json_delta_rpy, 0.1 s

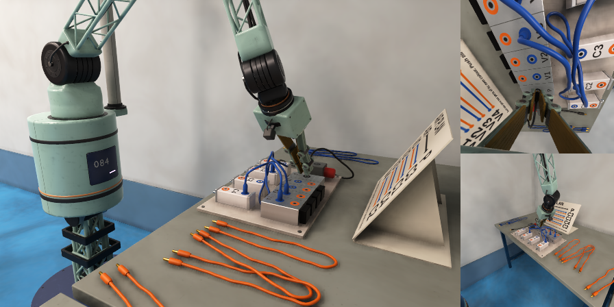R 807 181 893, 18 53 -83, -95 32 0, 11. Base. Camera 1077 -735 1208, -48 83 -29, 87 50 0

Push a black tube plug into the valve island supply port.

{"arm": {"position": {"x": 0.4, "y": -0.7, "z": -4.0}, "grip": 0.00}}
